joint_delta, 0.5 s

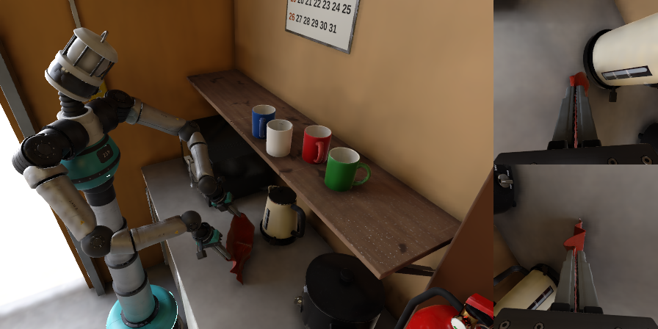R joints 39 19 -57 77 33 -61 -53, 512 -22 139, 42 23 -88, -88 -13 -46, 2. L joints 56 34 -90 86 30 -77 -12, 479 203 133, 39 34 -85, 88 12 45, 2. Torso joints 536. Camera 790 -709 1055, -23 79 -57, 96 29 0

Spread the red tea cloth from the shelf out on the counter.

R362555483596344594588498 L399512455564332495647498
